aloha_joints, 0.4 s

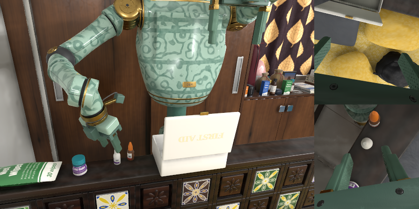R joints 28 54 -40 94 -139 114 -147, 349 -329 79, -27 27 -93, 71 71 0, 48. L joints 112 4 -95 72 -106 114 -150, 453 -20 405, 0 0 -100, 0 100 0, 110. Torso joints 557. Camera 913 -318 427, -91 21 -36, 22 97 2
[1.956, 0.074, -1.664, 1.263, -1.853, 1.985, -2.611, 1.00, 0.489, 0.946, -0.698, 1.632, -2.419, 1.986, -2.573, 0.43, 0.557]

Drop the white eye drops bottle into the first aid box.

[1.956, 0.073, -1.664, 1.263, -1.853, 1.985, -2.611, 1.00, 0.413, 0.897, -0.713, 1.616, -2.443, 1.877, -2.521, 0.43, 0.557]
